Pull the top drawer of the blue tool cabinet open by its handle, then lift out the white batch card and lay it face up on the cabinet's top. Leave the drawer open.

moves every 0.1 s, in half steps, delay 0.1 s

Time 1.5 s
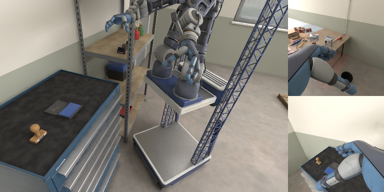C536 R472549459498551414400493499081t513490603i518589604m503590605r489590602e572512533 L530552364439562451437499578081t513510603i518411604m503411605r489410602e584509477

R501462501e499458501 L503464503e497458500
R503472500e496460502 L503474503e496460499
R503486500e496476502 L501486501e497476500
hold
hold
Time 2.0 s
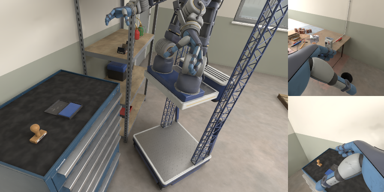C536 R473542459498551414400493499081t513490603i518589604m503590605r489590602e571502533 L530546365439562451437499578081t513510603i518411604m503411605r489410602e584499477

hold
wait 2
Lt509494502i500496498m500498500
Lt536473499i501487494m500491498r500496499
Lt550447486i503476485m500478494r499488496
Lt537429469i504474482m500471487r497477488
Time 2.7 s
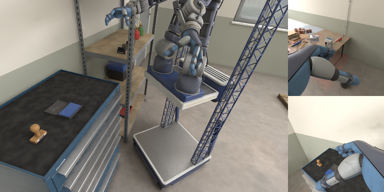C536 R473542459498551414400493499081t513490603i518589604m503590605r489590602e571503533 L530546365439562451437499578079t537496605i518404601m503404604r489407602e584500477

Lt500427460i504481483m500473484r496475483
Lt486453472m500486490r497484487
Lt485479488i501496495m500492493r499494495
Lt491494498i500503502m500498498
Lt497498500i499519510m501511507r500507505
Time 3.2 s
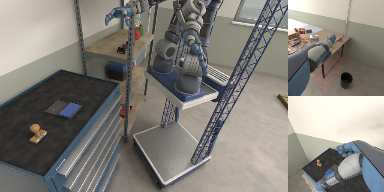C536 R473542459498551414400493499081t513490603i518589604m503590605r489590602e571503533 L530546365439562451437499578025t551416565i522384587m503373588r486381585e584500477

Lt501501501i498537507m501535513r502524511
Lt501502502i498540499m501544508r503541507
Lt501502502i499528492m500539497r503542497
Lt501502501i499512494m500523494r501526494
Lt503502501i500505497
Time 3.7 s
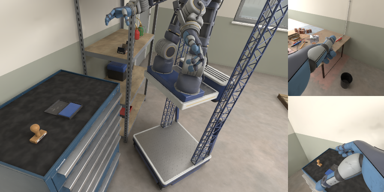C536 R472542459498551414400493499081t513490603i518589604m503590605r489590602e571503533 L530546365439562451437499578000t551417567i520431589m504426595r489431591e584500477

Lm500504498r500504498
Li500509495m500510494r501510494
L499510504503500503500i499511494m500513493r501513492
L494524510509500505500i499507496m500508495r500508495
L485544516517502507500m500503498
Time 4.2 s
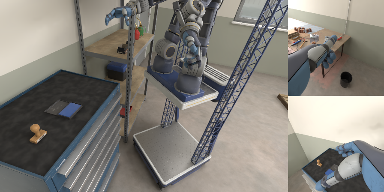C536 R473542459498551414400493499081t513490603i518589604m503590605r489590602e571503533 L530547365438562452437497578000t554419567i519441584m504439588r490443584e584500477

L479560521525502511500i500503498m500503498r500503498
L473572524528502514500m500504497
L471580527531502514500t501501500i500502499m500502499r500502499
L469586529532502515500
L468586530534502516500t500501500
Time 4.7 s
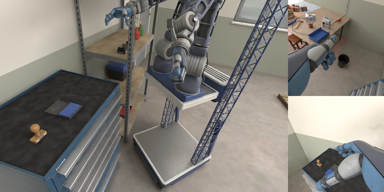C536 R473542459498551414400493499081t513490603i518589604m503590605r489590602e571503533 L523566372430565469440471575000t554419567i519445581m504443585r489447582e583499470

L468586530534502516500
L468588530532504515500
L468584530531502514500
L468578528528502514500
L469576526526502513500
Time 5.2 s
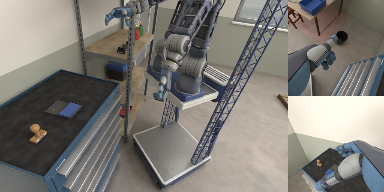C536 R472542459498551414400493499081t513490603i518589604m503590605r489590602e571503533 L512591381420560491449440562000t554420567i519445582m504443586r489447582e575499454

L469578526526502513500
L465580528526502513500e478518414
L462584528526502513500
L459588531528502514500
L458588532528502514500
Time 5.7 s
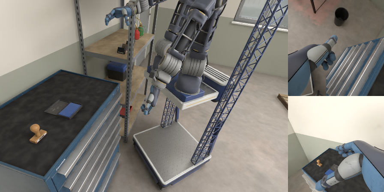C536 R472542459498551414400493499081t513490603i518589604m503590605r489590602e571503533 L502614388414551506457422545000t554420567i519445582m504443586r489447582e571505428

L457584531528502514500
L455584533526502513500
L454586531523502513500
L454586531522502511500
L454586531522500511500
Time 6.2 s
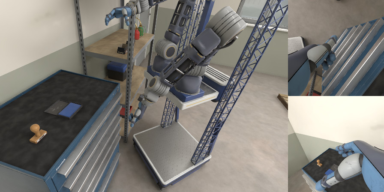C536 R473542459498551414400493499081t513490603i518589604m503590605r489590602e571503533 L489637397409538518467409526000t554420567i519445582m504443586r489447582e573531392

L454586534522500511500
L454584531520502510500
L458574527517502507500
L466562523513502506500
L476546519512500505500
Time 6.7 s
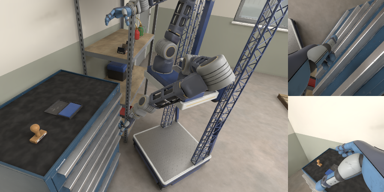C536 R472542459498551414400493499081t513490603i518589604m503590605r489590602e571503533 L478656404407527524475404511000t554420567i519445582m504443586r489447582e569558377

L484530512507500504500
L492514506
hold
hold
hold
hold
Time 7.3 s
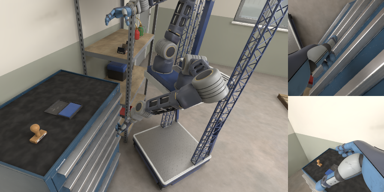C536 R473542459498551414400493499081t513490603i518589604m503590605r489590602e571503533 L475662406406524525477403507000t554420567i519445582m504443586r489447582e567570374

L501496501
L503494503
hold
hold
L492500503501500501500
L479500506
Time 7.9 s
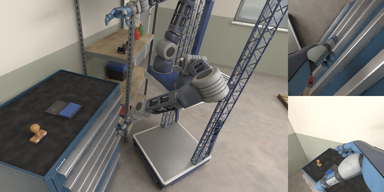C536 R473542459498551414400493499081t513490603i518589604m503590605r489590602e571503533 L474661406406524525477403506000t554420567i519445582m504443586r489447582e567569374

L465498509500500503500
L455498511502500504500
L448500513502502504500
L446500513500502506500
L451498513500500506500
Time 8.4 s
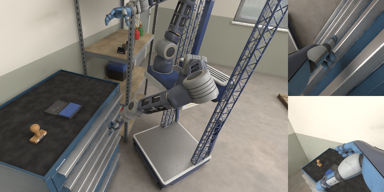C536 R472542459498551414400493499081t513490603i518589604m503590605r489590602e571503533 L463661408406521527480402506000t554420567i519445582m504443586r489447582e559572375

L458496511502500504500
L468492509
L478488507500500503500
L489482504500500503500
L497476503
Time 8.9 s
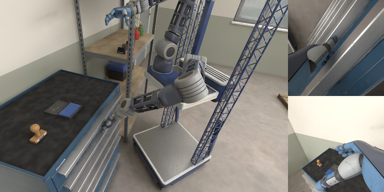C536 R473542459498551414400493499081t513490603i518589604m503590605r489590602e571503533 L454659410405517527483402505000t554420567i519445582m504443586r489447582e552574377

L500472503
L501474501
L508484499
L517492496
L521496494
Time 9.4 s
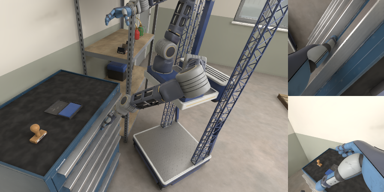C536 R472542459498551414400493499081t513490603i518589604m503590605r489590602e571503533 L455655410405517527483402505000t554420567i519445582m504443586r489447582e552569378

R501500501 L524498494
R499510492503500497500 L527498494i500500499
R496524478505502494500 L535500491
R492540464506504490500 L550500486r501500498
R491554452509504487500 L567500482i500501497r501501497
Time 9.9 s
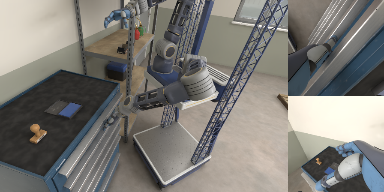C536 R471548454499554416400498500081t513490603i518589604m503590605r489590602e567501531 L460654409405516527485401504000t554420567i519444583m504443586r489446584e559570375

R492566445512504487500 L586500475i500501497r500501497
R495574439513504485500 L597500471i500500498r500500498
R502578440516504485500 L604500469
R508580443518504486500 L604500469
R515582447518504489500 L604500469
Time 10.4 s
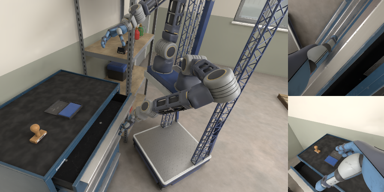C536 R470566440504563423401510504081t513490603i518589604m503590605r489590602e554499523 L481654403405517527484401504000t554420567i519444581m504443586r490446581e577568373

R520584451519504490500 L606500471
R525584453519502490500 L607500469
R530584457521502492500 L606500468
R534584461522502493500 L606498468
R540584466524502494500 L604500469r499501500
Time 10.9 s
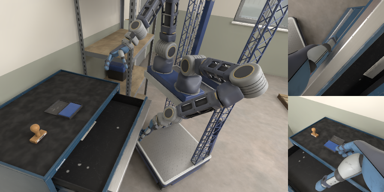C536 R476589428508576436402518509081t513490603i518589604m503590605r489590602e538499510 L508654395405517527484401504000t554420567i519444581m504443586r490446581e602563377

R544584472524502494500 L604500469i501501500
R548584476524502497500 L604500469
R551584481525500498500 L602498470
R554584487525500498500 L596498473r500500501
R556582494527500500500 L578498478
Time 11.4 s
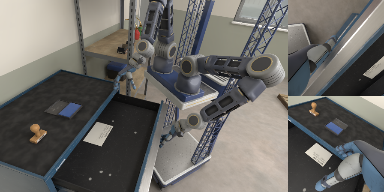C536 R490615421510590457403518515081t513490603i518589604m503590605r489590602e525507489 L536654387405517527484401504000t554420567i520445581m504443586r489447582e623555389

R557580499527498503500 L561500482
R553570504526498504500 L543500490i500499500r501500500
R549560505523498504500 L531498492
R539544508516498503500 L521498494
R527530505511500502500 L514500496i499499500r500500499
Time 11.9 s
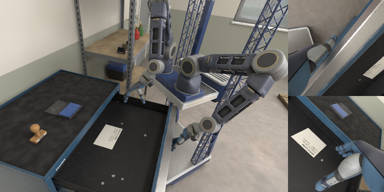C536 R502633422508597476402512517081t513490603i518589604m503590605r489590602e522515474 L546654384405517527484401504000t554420567i520444581m504443586r490447582e627553392

R514516505
L508500499
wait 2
Lr500499499
hold
R502496504 Li500500499
hold
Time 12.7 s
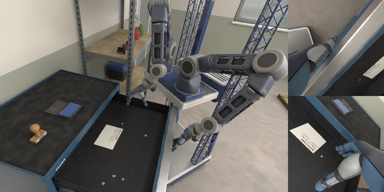C536 R504636422508598480402511518081t513490603i518589604m503590605r489590602e522517470 L546654384405517527484401504000t554420567i519444582m504443586r490446582e628553393

hold
R501498501 Lr500500498
Li500500498
hold
Ri499500500m500494500r500499500
Ri497500500m500472495r500483501
Ri496500500m501453477r501456489
Ri496500500m502458464r502448464
Rm502477467r502465456
